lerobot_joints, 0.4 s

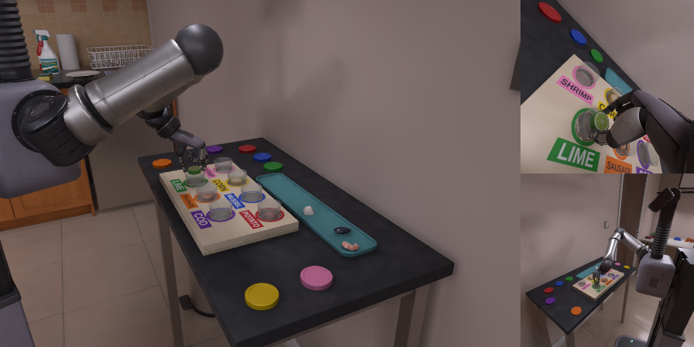R joints 121 24 57 129 73 84 -42, 405 -42 929, 1 0 -100, 83 -56 1, 21, tips 13 16 104, 13 62 106, 5 37 57, -8 35 51. Torso joints 757. Base. Camera -124 -900 1336, 61 69 -40, 74 -67 -2
{"j1.pos": 120.8, "j2.pos": 23.9, "j3.pos": 57.1, "j4.pos": 129.5, "j5.pos": 73.1, "j6.pos": 84.3, "j7.pos": -42.2, "grip.pos": 26, "thumb_x.pos": 13.1, "thumb_y.pos": 15.9, "thumb_z.pos": 104.5, "index_x.pos": 12.8, "index_y.pos": 62.0, "index_z.pos": 105.7, "middle_x.pos": 5.5, "middle_y.pos": 36.6, "middle_z.pos": 57.4, "ring_x.pos": -8.1, "ring_y.pos": 34.6, "ring_z.pos": 51.0, "t1.pos": 757.3, "forward.pos": 0.0, "left.pos": 0.0, "turn_left.pos": 0.0}

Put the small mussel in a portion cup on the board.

{"j1.pos": 120.8, "j2.pos": 23.9, "j3.pos": 57.1, "j4.pos": 129.5, "j5.pos": 73.1, "j6.pos": 84.3, "j7.pos": -42.2, "grip.pos": 31, "thumb_x.pos": 13.2, "thumb_y.pos": 13.6, "thumb_z.pos": 104.5, "index_x.pos": 12.8, "index_y.pos": 66.0, "index_z.pos": 105.7, "middle_x.pos": 5.5, "middle_y.pos": 36.6, "middle_z.pos": 60.9, "ring_x.pos": -8.2, "ring_y.pos": 33.6, "ring_z.pos": 53.6, "t1.pos": 757.3, "forward.pos": -0.1, "left.pos": 0.0, "turn_left.pos": 0.0}
